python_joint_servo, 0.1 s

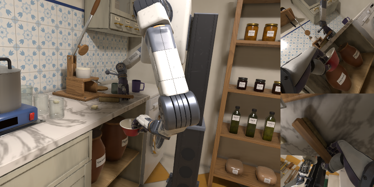R joints 66 72 -110 100 119 -58 63, 305 -271 927, -54 80 -25, 15 -20 -97, 33, tips 15 22 125, 21 72 125, 4 66 124, -12 72 121, -28 73 109. L joints -26 29 -68 97 -124 -36 114, 139 -40 814, 53 -39 -76, -49 59 -64, 0, tips 15 -39 124, 21 -54 125, 4 -51 125, -12 -53 121, -27 -51 108. Torso joints 843. Camera -76 907 1216, 22 -95 -21, -97 -24 7
right.servo_j([1.152, 1.260, -1.924, 1.750, 2.070, -1.010, 1.101])
right.gripper.move(0.033)
right.move_thumb(0.015, 0.022, 0.125)
right.move_index(0.021, 0.072, 0.125)
right.move_middle(0.004, 0.066, 0.124)
right.move_ring(-0.012, 0.072, 0.121)
right.move_little(-0.028, 0.073, 0.109)
left.servo_j([-0.454, 0.506, -1.178, 1.689, -2.171, -0.628, 1.994])
left.gripper.move(0.000)
left.move_thumb(0.015, -0.039, 0.124)
left.move_index(0.021, -0.054, 0.125)
left.move_middle(0.004, -0.051, 0.125)
left.move_ring(-0.012, -0.053, 0.121)
left.move_little(-0.027, -0.051, 0.108)
torso.move(0.843)

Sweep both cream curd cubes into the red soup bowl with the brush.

right.servo_j([1.142, 1.249, -1.922, 1.719, 2.094, -1.014, 1.066])
right.gripper.move(0.041)
right.move_index(0.021, 0.072, 0.126)
right.move_middle(0.005, 0.085, 0.125)
right.move_little(-0.028, 0.074, 0.109)
left.servo_j([-0.455, 0.504, -1.175, 1.693, -2.167, -0.622, 1.988])
left.move_thumb(0.011, -0.072, 0.106)
left.move_index(0.019, -0.032, 0.114)
left.move_middle(0.005, -0.042, 0.120)
left.move_ring(-0.012, -0.048, 0.119)
left.move_little(-0.026, -0.050, 0.107)
